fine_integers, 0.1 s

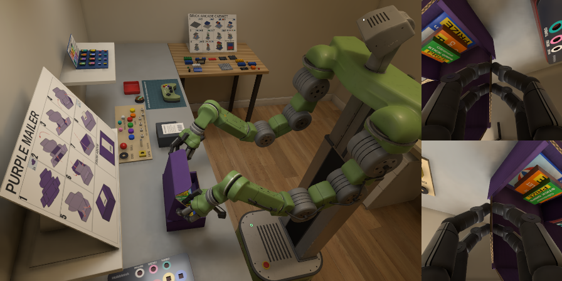R 640 -138 933, 56 21 -80, -49 86 -11, 0, tips 18 -6 146, 18 6 146, -18 6 145, -18 -6 146. L 645 120 934, 55 -23 -80, 52 85 11, 0, tips 18 5 146, 18 -8 146, -18 -8 146, -18 5 145. Base. Camera 752 622 1767, -23 -70 -68, -97 22 11
63975,-13788,93340,-6886,24078,724,0,1790,-648,14595,1842,593,14604,-1842,609,14547,-1842,-646,14570,64483,11985,93389,7181,23963,-914,0,1810,462,14624,1842,-780,14558,-1842,-754,14587,-1842,502,14523,0,0,0

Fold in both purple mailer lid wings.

63681,-13182,93191,-5013,24309,527,26,1798,1677,13231,1842,-2631,12464,-1842,-2449,12505,-1842,2512,12508,64096,11329,93285,5220,24267,-683,0,1811,-1846,13222,1842,2414,12506,-1842,2459,12488,-1842,-2379,12676,-8,19,1
